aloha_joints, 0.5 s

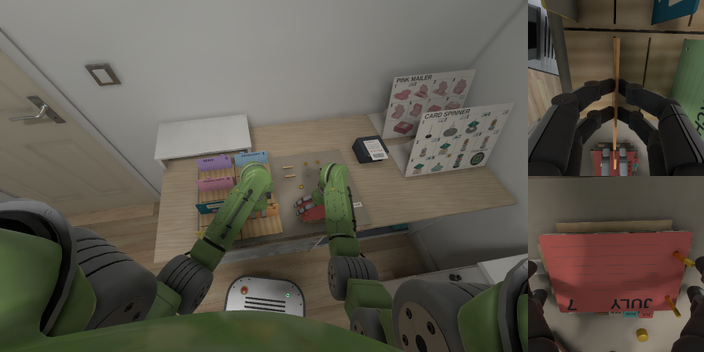R joints -2 -8 34 64 143 113 40, 465 -186 27, -3 0 -100, -25 97 0, 126, tips 18 -91 135, 18 90 135, -18 91 136, -18 -90 136. L joints -23 -31 64 64 41 -120 -101, 398 62 98, 0 0 -100, 97 26 0, 0, tips 18 5 146, 18 -6 146, -18 -7 146, -18 6 145. Torso joints 806. Base. Camera 100 6 857, 51 5 -86, 10 -99 0
[-0.405, -0.534, 1.111, 1.122, 0.713, -2.095, -1.761, 0.00, 0.018, 0.005, 0.146, 0.018, -0.006, 0.146, -0.018, -0.007, 0.146, -0.018, 0.006, 0.145, -0.032, -0.134, 0.600, 1.115, 2.493, 1.968, 0.701, 1.00, 0.018, -0.091, 0.135, 0.018, 0.090, 0.135, -0.018, 0.091, 0.136, -0.018, -0.090, 0.136, 0.806, 0.000, 0.000, 0.000]

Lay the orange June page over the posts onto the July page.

[-0.403, -0.614, 1.316, 1.133, 0.847, -2.311, -1.628, 0.00, 0.018, -0.017, 0.132, 0.018, 0.027, 0.125, -0.018, 0.023, 0.127, -0.018, -0.023, 0.126, -0.035, -0.221, 0.724, 1.208, 2.411, 2.120, 0.611, 1.00, 0.018, -0.090, 0.135, 0.018, 0.091, 0.135, -0.018, 0.091, 0.136, -0.018, -0.090, 0.135, 0.806, 0.000, 0.000, 0.000]
